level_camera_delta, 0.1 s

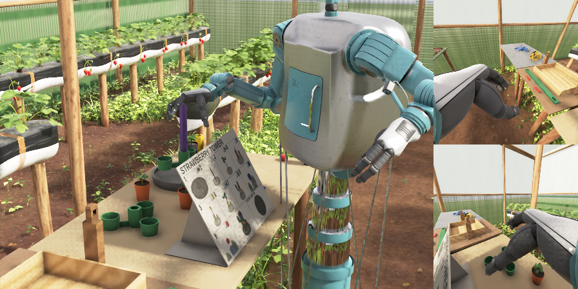R -90 469 1759, -7 64 -76, -94 -31 -17, 96, tips 15 -12 123, 21 106 124, 4 106 125. L 299 409 1130, -61 76 21, 33 0 95, 53, tips 15 -13 124, 21 -81 125, 4 -81 125. Base. Camera 1520, 0 30 95, 100 0 0

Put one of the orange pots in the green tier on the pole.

R484517507508506497490t500510501i500490501m500490500 L500500500500500500501t500500500i500500500 B500500500
